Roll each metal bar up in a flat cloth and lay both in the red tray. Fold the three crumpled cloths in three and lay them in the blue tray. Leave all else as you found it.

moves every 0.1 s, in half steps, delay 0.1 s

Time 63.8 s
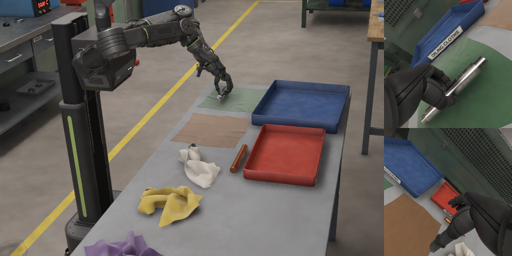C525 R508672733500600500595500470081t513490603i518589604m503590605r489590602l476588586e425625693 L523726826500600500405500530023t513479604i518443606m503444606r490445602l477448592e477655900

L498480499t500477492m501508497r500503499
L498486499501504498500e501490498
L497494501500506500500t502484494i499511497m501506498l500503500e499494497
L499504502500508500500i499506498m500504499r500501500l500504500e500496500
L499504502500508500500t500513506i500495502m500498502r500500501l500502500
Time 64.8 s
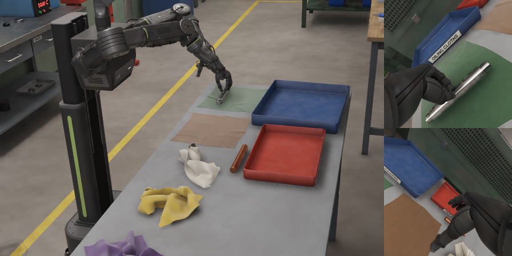C525 R508672733500600500595500470081t513490603i518589604m503590605r489590602l476588586e425625693 L523724826500600499407500536003t512468605i517453605m504453605r490452602l477456592e476653902

Li500505500
L496486500t500499500i500502500m500502500r500502500l500499500
L494470499t501500500i500501500m500500499r500499500l500498500
L490456498t501504500i500495500m500495500r500494500l500494500
L487452494t501500500i500499500m500499500r500498500l500498500
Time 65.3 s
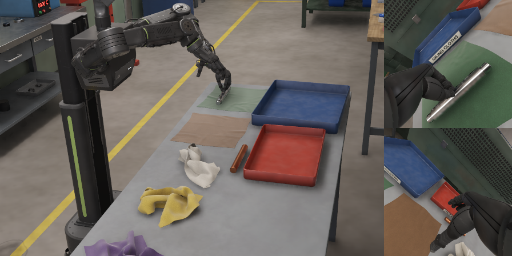C525 R508672733500600500595500470081t513490603i518589604m503590605r489590602l476588586e425625693 L523722826500600499407500536000t512466605i517456606m503457606r490457603l477456592e476653902

L483452493500498500500t500505499i500495499m500494500r500494500l500495500
L479452489500496500500t500500499i501497500m500500499r500500499l500500499
L473452482t500505500i500493500m500494500r500495500l500494500
L468452473500496500500t500501500i500498500m500499500r500499500l500498500
L461452464500494500500t500507500i500494499m500494500r500493500l500493500e515470476
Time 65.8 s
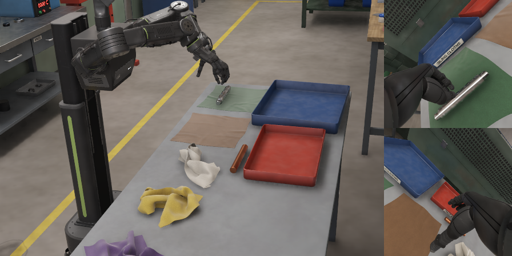C525 R508672733500600500595500470081t513490603i518589604m503590605r489590602l476588586e425625693 L520712824500600499406501535004t513469604i518452606m503452605r490452602l477451591e474650903

L456452457t500501500i500499499m500499500r500499500l500499500
L450454450502494501500t500507500i500494500m500494500r500494500l500494500
L446456448t500509500i500491500m500491500r500491500l500491500
L458468460502496501500i500491500
L475480476500498500500
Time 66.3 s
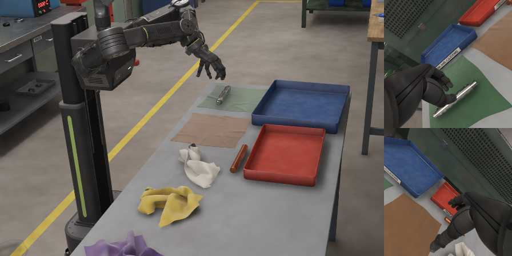C525 R508672733500600500595500470081t513490603i518589604m503590605r489590602l476588586e425624693 L511703816500600500405500531018t513476605i517445605m503445605r490445602l477443592e478644897

hold
hold
hold
hold
R497500501
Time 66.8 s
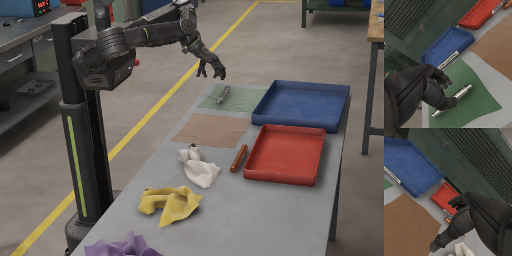C525 R508672733500600500595500470081t513490603i518589604m503590605r489590602l476588586e425624693 L509701813500600500405500530030t512482604i518439605m503440605r490439602l477437592e479642895

R498502506508502501500
R499504517521508502500
R499506532540516504500e503508497
R501508548560524507500e502510496
R503502563581534509500e502512494
R510490572603546514500e503518493
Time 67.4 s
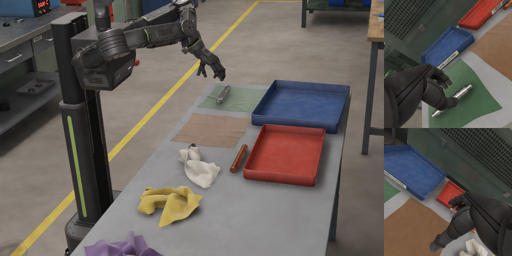C525 R508673738498598518593508464081t513490603i518589604m503590605r489590602l476588586e425626693 L509701813500600500405500531030t512482604i518439605m503440605r490439602l477437592e479642895

R521472577621560517500e505524489
R534450573639572525500e503528488
R549426558655584534500e504530486
R568404529668596544500e502534486
R585390489679604554500e503538484
